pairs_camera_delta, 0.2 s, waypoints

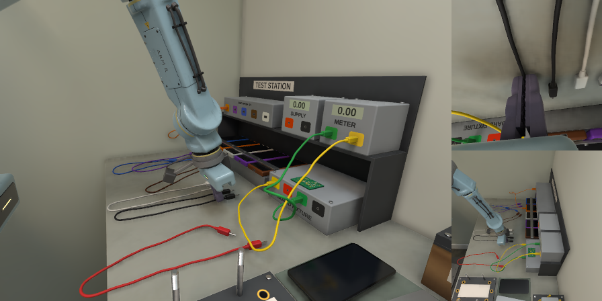R -19 105 556, 21 90 38, -44 -26 86, 2. Base. Camera 275, 2 -96 -28

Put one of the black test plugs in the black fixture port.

position x=-6 y=+1 z=-4 grip=-2 | base forward=+0 left=+0 turn_left=+0.0
